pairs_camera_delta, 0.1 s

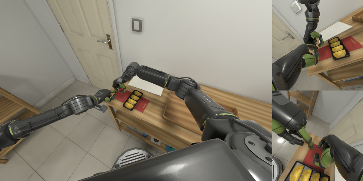R -119 9 654, -2 79 62, -87 -32 38, 10, tips 17 29 106, 18 65 108, 6 43 74, -10 40 66, -21 39 60. L -159 66 594, 20 46 86, -29 87 -40, 0, tips 32 -78 94, 28 -110 122, 5 -40 64, -10 -38 59, -22 -38 54. Base. Head -14 50. Camera 593, 0 -64 -77

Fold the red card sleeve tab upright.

R: position x=+0 y=+0 z=+0 grip=-1 thumb thumb_x=+0 thumb_y=+0 thumb_z=+0 index index_x=-1 index_y=+0 index_z=-1 middle middle_x=+0 middle_y=+0 middle_z=+0 ring ring_x=+0 ring_y=+0 ring_z=+0 little little_x=+0 little_y=+0 little_z=+0 | L: position x=+27 y=+9 z=+3 rotation rx=+1.9 ry=+1.3 rz=+6.1 thumb thumb_x=+0 thumb_y=+0 thumb_z=+0 index index_x=+0 index_y=+0 index_z=+0 middle middle_x=+0 middle_y=+0 middle_z=+0 ring ring_x=+0 ring_y=+1 ring_z=+0 little little_x=+0 little_y=+0 little_z=+1 | base forward=+0 left=+0 turn_left=+0.0 | head pan=+0.1 tilt=+0.0
